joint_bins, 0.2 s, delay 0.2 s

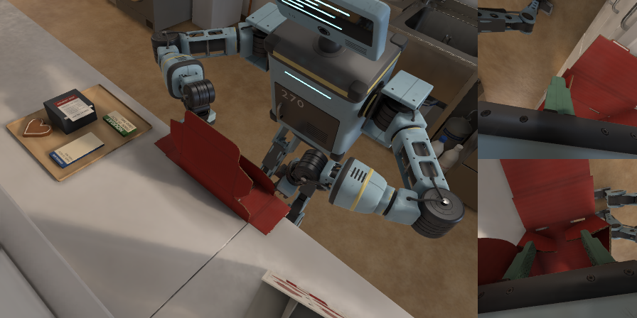R joints 101 44 -76 116 85 -99 -18, 435 -183 72, 0 -1 -100, -100 1 0, 73. L joints 108 47 -96 128 94 -63 2, 351 96 38, -11 -39 -91, 96 20 -20, 0. Torso joints 443. Base. Camera 991 341 890, -56 -35 -75, -65 75 13

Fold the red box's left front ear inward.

128 128 128 128 128 128 128 170 128 112 130 114 124 130 166 0 128 128 128 128
